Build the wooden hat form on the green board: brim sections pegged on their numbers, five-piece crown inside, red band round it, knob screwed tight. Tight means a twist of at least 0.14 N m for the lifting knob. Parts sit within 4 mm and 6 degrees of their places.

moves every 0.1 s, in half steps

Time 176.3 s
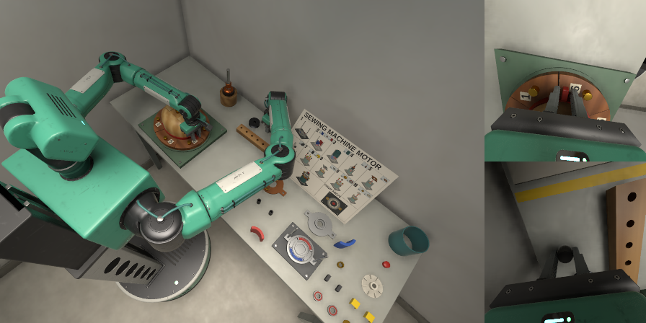C562 R548754434501600500429500430030e537675344 L456744413499600500430500429022e375682456

L498492500
L498476500
R498494498 L498452500
R498484498 L500422500
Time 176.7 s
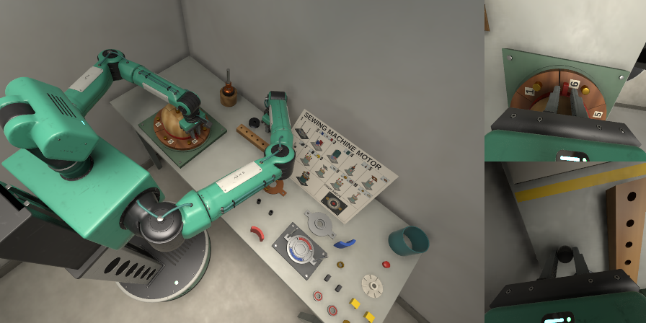C562 R548754434501600499429500430030e537675344 L456737413499600500430500429022e375679456

R491468494502496500500 L499402504
R474452488502484500500 L497398518
R449440478500466500500 L496414540
R414436466498442500500 L495444570e470466507
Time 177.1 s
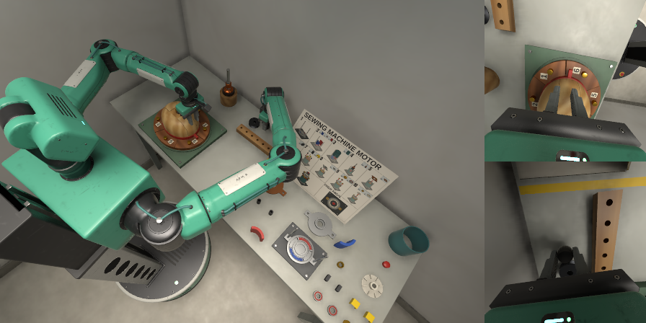C562 R541744431501600500442501418030e540670340 L456718419499600500430500429022e373669458

R387436459498424500500 L493474594
R371438459500414500500 L491492606
R366436464500410502500e501460496 L492500610
R365436470498408502500e489466516 L492512610
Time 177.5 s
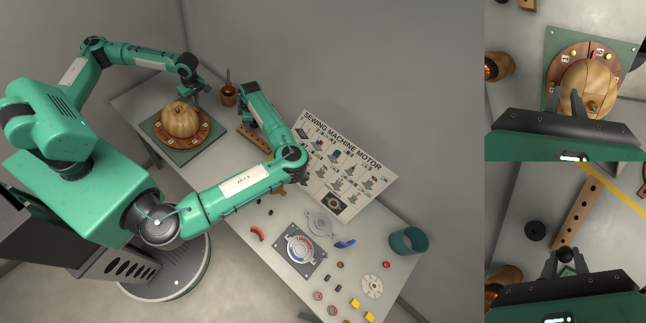C562 R514731424501600501502501400030e543662336 L455717442499600500430499429022e365667459

R366436478498408502500e481472529 L492522610
R364438486498410500500e471474544 L492538610
R363436496500410500500e461468554 L492546610
R364438502500410502500 L493552606
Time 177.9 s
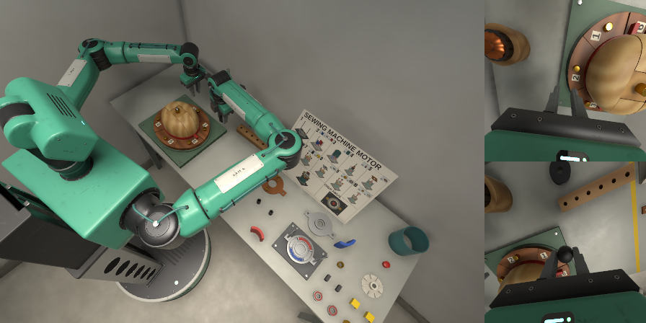C562 R485718422501600501564500423030e538655343 L453725466499600499430499429022e361670459

R365444508498410502500 L494546596
R368458517498410500500 L496538576
R369472523500410500500 L497526554
R372488530500414500500 L499514530
